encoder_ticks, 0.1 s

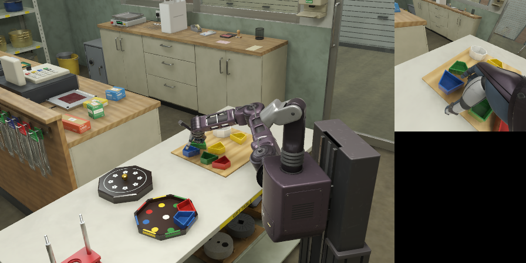R joints 64 107 -83 85 55 -65 131, 257 -714 97, 39 -23 -89, -60 -80 -5, 49, tips 12 -3 105, 12 82 106, 5 36 62, -9 34 55, -18 33 50. Torso joints 590. Base. Camera 450 930 1013, -12 -88 -46, -99 16 -5
2772,3260,1106,3018,2671,1305,3537,49,12,-3,105,12,82,106,5,36,62,-9,34,55,-18,33,50,590,0,0,2048

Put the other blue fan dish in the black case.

2763,3220,1109,2960,2638,1264,3595,49,12,-3,105,12,83,105,5,37,62,-9,34,55,-18,33,49,590,0,0,2048
